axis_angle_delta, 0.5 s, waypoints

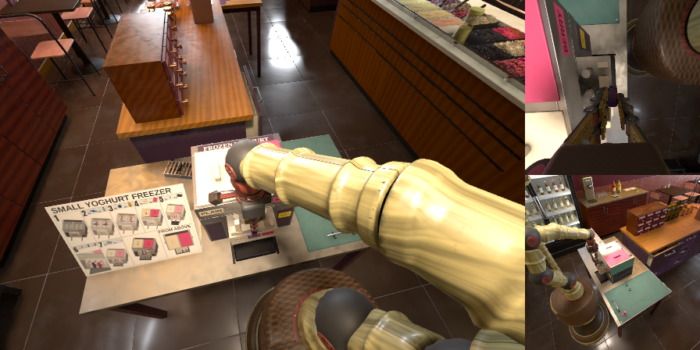R 307 148 283, -1 0 -100, -100 0 1, 16. Base. Camera 44 177 888, 57 -12 -81, -21 -98 0

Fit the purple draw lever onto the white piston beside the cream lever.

position: 1.1 0.1 -0.2; rotation: -0.02 -0.98 -0.18 0.1; gripper: 0.0
base: 0.0 0.0 0.0
